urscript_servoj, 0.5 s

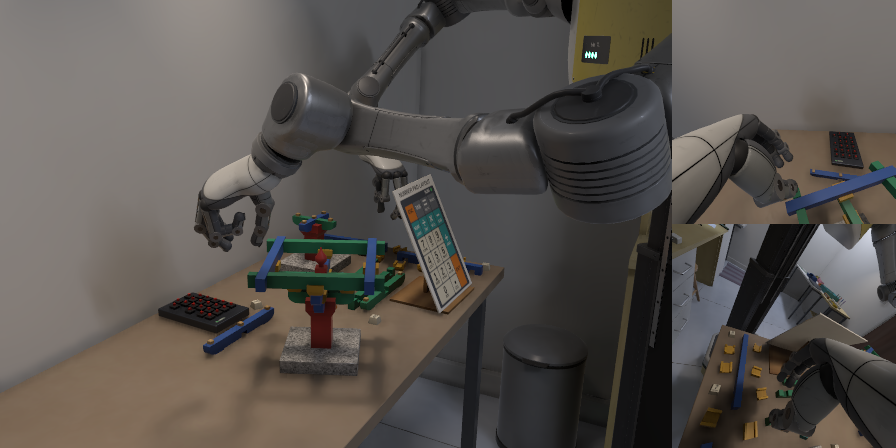R joints -4 92 -36 115 120 -53 -105, 288 -476 907, 1 0 -100, -25 97 0, 40, tips 14 23 134, 25 79 136, 7 79 136, -11 43 71. L joints 56 28 -66 94 41 -54 70, 674 -69 1007, -14 -36 -92, -96 29 4, 25, tips 15 -30 134, 26 -71 136, 7 -72 136, -11 -43 71. Torso joints 872. Base. Camera 797 794 1288, -28 -92 -29, -96 29 0
servoj([-0.0617, 1.6126, -0.6369, 2.0139, 2.0881, -0.9165, -1.8273]) # right
rq_move(157) # right
set_thumb([0.014, 0.023, 0.134]) # right
set_index([0.025, 0.079, 0.136]) # right
set_middle([0.007, 0.079, 0.136]) # right
set_ring([-0.011, 0.043, 0.071]) # right
servoj([0.9790, 0.4868, -1.1550, 1.6326, 0.7089, -0.9409, 1.2154]) # left
rq_move(193) # left
set_thumb([0.015, -0.030, 0.134]) # left
set_index([0.026, -0.071, 0.136]) # left
set_middle([0.007, -0.072, 0.136]) # left
set_ring([-0.011, -0.043, 0.071]) # left
set_torso([0.872])
set_base([0.000, 0.000, 0.0000])

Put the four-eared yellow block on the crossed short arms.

servoj([-0.1626, 1.5785, -0.8129, 2.2043, 1.7413, -0.8521, -1.8992]) # right
set_middle([0.007, 0.079, 0.135]) # right
servoj([0.9789, 0.4853, -1.1557, 1.6304, 0.7077, -0.9402, 1.2153]) # left
rq_move(192) # left
set_thumb([0.015, -0.029, 0.134]) # left
set_middle([0.007, -0.072, 0.135]) # left
set_base([0.000, 0.000, 0.0003])
